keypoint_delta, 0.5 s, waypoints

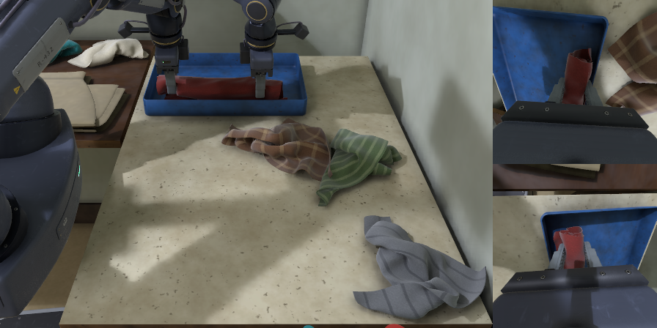R -174 547 1077, -2 97 25, -5 -25 97, 35. L 31 546 1058, -1 97 25, 4 25 -97, 37. Base. Camera 611, 0 59 81, 100 0 0

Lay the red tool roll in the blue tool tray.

R502514509500500503501502494 L499515511497499506498500498
